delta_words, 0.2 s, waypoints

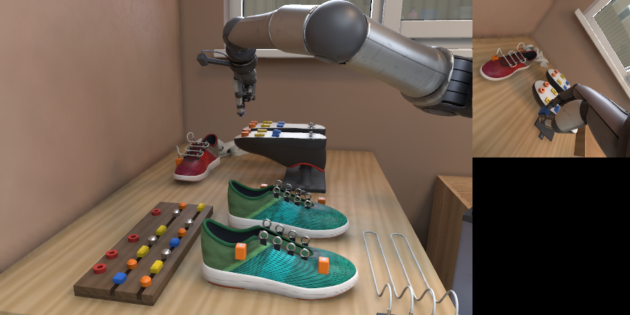R 13 146 970, 0 100 0, 20 0 98, 4, tips 13 28 104, 14 52 105, 6 38 53, -8 36 47. Base. Camera 382, 0 27 96, 100 0 0

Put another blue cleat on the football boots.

R right 53 down 1 away 62 tipaway 0 close 4t501511497i501490497m500500500r500500500 B500500500
